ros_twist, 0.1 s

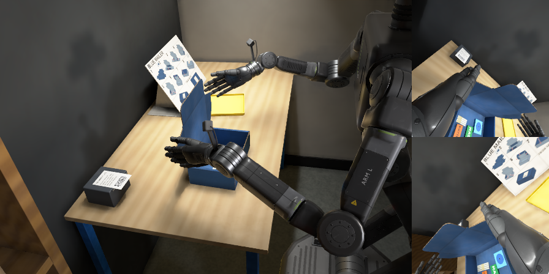R 536 -176 1046, 26 95 -17, 89 -30 -34, 30, tips 55 104 74, 26 144 97, 5 154 102, -18 145 97, -40 123 85. L 526 167 1047, 27 -95 -16, -89 -31 34, 30, tips 55 -104 74, 27 -143 97, 4 -154 102, -18 -145 97, -40 -123 86. Base. Camera 186 975 1649, 29 -77 -57, -95 -30 -9

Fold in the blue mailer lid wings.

right_twist: {linear: {x: 0.199, y: 0.076, z: -0.008}, angular: {x: -0.01, y: -0.15, z: -0.16}}
right_gripper: {position: 0.030}
right_thumb: {thumb_x: 0.000, thumb_y: 0.000, thumb_z: 0.000}
right_index: {index_x: 0.000, index_y: 0.000, index_z: 0.000}
right_middle: {middle_x: 0.000, middle_y: 0.000, middle_z: 0.000}
right_ring: {ring_x: 0.000, ring_y: 0.000, ring_z: 0.000}
right_little: {little_x: 0.000, little_y: 0.000, little_z: 0.000}
left_twist: {linear: {x: 0.220, y: -0.080, z: -0.016}, angular: {x: 0.01, y: -0.08, z: 0.15}}
left_gripper: {position: 0.030}
left_thumb: {thumb_x: 0.000, thumb_y: 0.000, thumb_z: 0.000}
left_index: {index_x: 0.000, index_y: 0.000, index_z: 0.000}
left_middle: {middle_x: 0.000, middle_y: 0.000, middle_z: 0.000}
left_ring: {ring_x: 0.000, ring_y: 0.000, ring_z: 0.000}
left_little: {little_x: 0.000, little_y: 0.000, little_z: 0.000}
cmd_vel: {linear: {x: 0.000, y: 0.000}, angular: {z: 0.00}}
